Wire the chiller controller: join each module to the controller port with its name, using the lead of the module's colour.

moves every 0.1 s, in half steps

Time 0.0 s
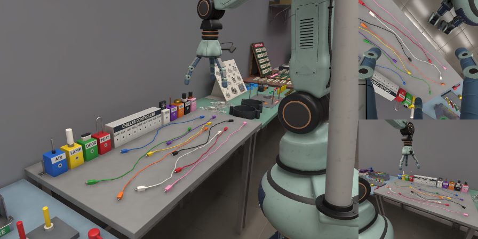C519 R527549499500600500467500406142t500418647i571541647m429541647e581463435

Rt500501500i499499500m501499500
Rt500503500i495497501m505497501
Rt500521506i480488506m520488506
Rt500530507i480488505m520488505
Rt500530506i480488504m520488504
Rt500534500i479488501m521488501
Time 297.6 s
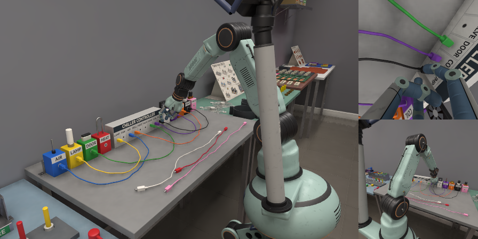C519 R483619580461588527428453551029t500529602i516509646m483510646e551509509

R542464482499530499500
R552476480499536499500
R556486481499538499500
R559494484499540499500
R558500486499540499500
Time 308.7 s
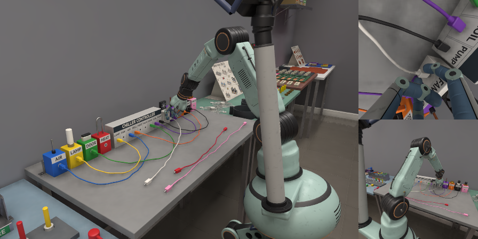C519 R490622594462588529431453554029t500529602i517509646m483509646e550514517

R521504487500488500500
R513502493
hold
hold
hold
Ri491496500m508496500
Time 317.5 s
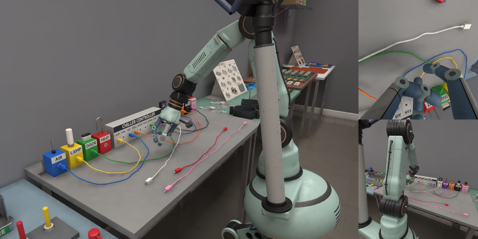C519 R480613497463590477424457451029t500529603i517509647m483509646e564498488

R480502399500464500500
R480502399500464500500
R482504397499466499500
R483510399499466499500
R485514406500468500500
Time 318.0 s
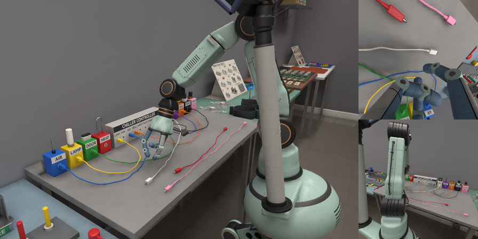C519 R476615469474591467444458429029t500529603i517509647m483509646e557500486

R488514428500476500500
R490510452499484501500
R495506476
hold
hold
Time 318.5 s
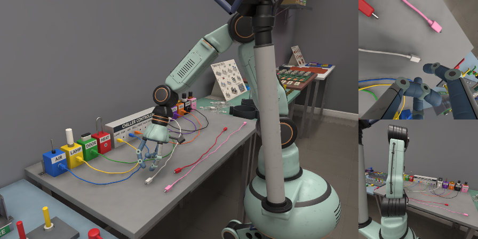C519 R474617457478591464454458422029t500529603i517509647m483509646e552502484

hold
R504516504499500499500
R509534505
R507546507501498499500
R506548505
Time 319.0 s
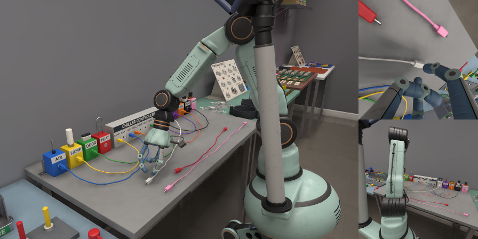C519 R475622458478590463453457422029t500529603i517509647m483509646e548503485

R503538503
R501524501
R501512501
hold
hold
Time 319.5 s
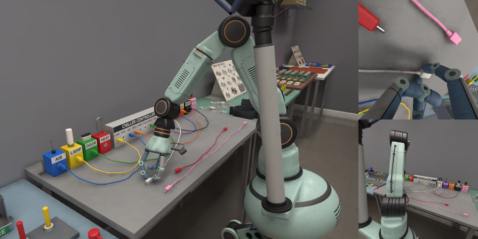C519 R476629458479591464454458422029t500529603i517509647m483509646e544505485

hold
Ri492496500m508496501
Ri483490490m517491490
Ri483490490m517490490
Ri482491489m518491489
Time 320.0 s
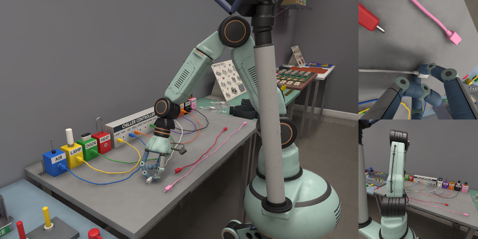C519 R476629458479591464454458422019t500529603i512502644m488501644e544505485

Ri480496489m519496489
Ri479500488m521499488
Rm521500488
Rt500499499
hold
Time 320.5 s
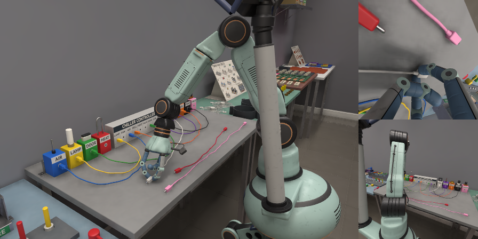C519 R476629458479591464454458422019t500528602i511502643m488502644e544505485

hold
hold
R497484503500504500500
R496466507499510501500
R495454514499520501500
R492452523497530500500
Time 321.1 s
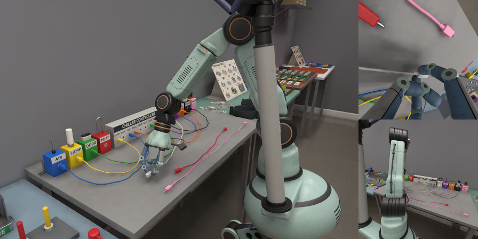C519 R475623460476590465448457426018t500528602i511502643m488502644e550503485

R488458533497536500500
R484468543499538501500
R480480547499536501500
R479486549499536501500
R479492552500538503500
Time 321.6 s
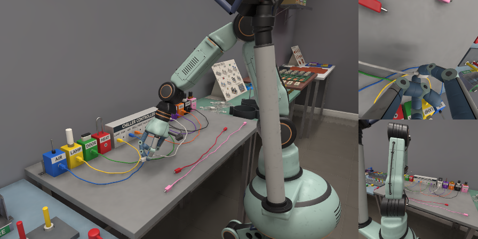C519 R470615472464590473427455449018t500528602i511502643m488502644e557500486

R480494550500538503500
R479496552500538503500
R477496550500536503500
R477496550500538503500
R477496550500538503500
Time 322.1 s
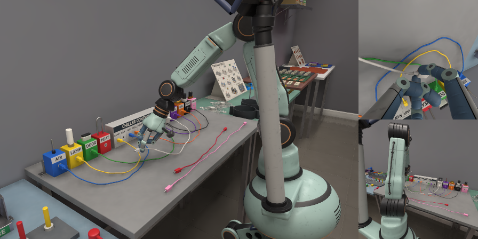C519 R464614484456589486415454474018t500528602i511502643m488502644e557500487

R477496550500538503500
R477496550500538503500
R477496550500536503500
R477496550500538503500
R476496552500538503500
